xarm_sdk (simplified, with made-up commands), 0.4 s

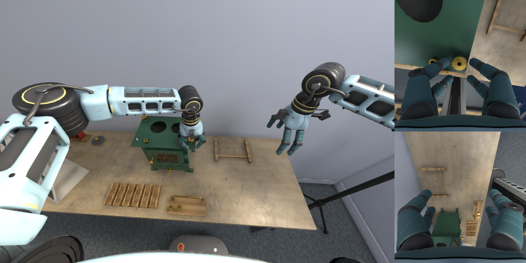R 456 -270 382, -1 2 -100, -100 -1 1, 101, tips 19 -59 131, 19 59 131, -19 59 131, -19 -59 131. L 473 47 297, 0 0 -100, 18 -98 0, 33, tips 19 24 132, 19 -26 131, -19 -21 130, -19 21 131. Base. Camera 131 3 782, 64 4 -77, 6 -100 0
right.set_servo_cartesian([455.6, -269.6, 381.8, 179.6, 1.3, -89.7])
right.set_gripper_position(770)
right.move_thumb(18.9, -58.6, 130.8)
right.move_index(18.6, 58.8, 131.1)
right.move_middle(-18.6, 59.4, 131.0)
right.move_ring(-18.6, -58.7, 131.2)
left.set_servo_cartesian([472.9, 46.8, 296.8, 180.0, -0.3, 10.1])
left.set_gripper_position(253)
left.move_thumb(18.5, 23.7, 131.5)
left.move_index(18.6, -25.7, 131.2)
left.move_middle(-18.6, -21.0, 130.4)
left.move_ring(-18.6, 21.2, 130.6)
base.move(0.0, 0.0, 0.0)

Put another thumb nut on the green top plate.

right.set_servo_cartesian([455.7, -269.7, 381.7, 179.6, 1.4, -89.7])
right.set_gripper_position(773)
right.move_thumb(18.9, -58.8, 130.7)
right.move_index(18.6, 59.4, 130.6)
right.move_middle(-18.6, 59.1, 130.6)
right.move_ring(-18.6, -59.3, 130.9)
left.set_servo_cartesian([462.8, 47.1, 321.6, 180.0, -0.2, 8.9])
left.set_gripper_position(237)
left.move_thumb(18.5, 24.3, 131.5)
left.move_index(18.6, -23.8, 131.2)
left.move_middle(-18.6, -23.3, 131.4)
left.move_ring(-18.6, 22.4, 130.8)
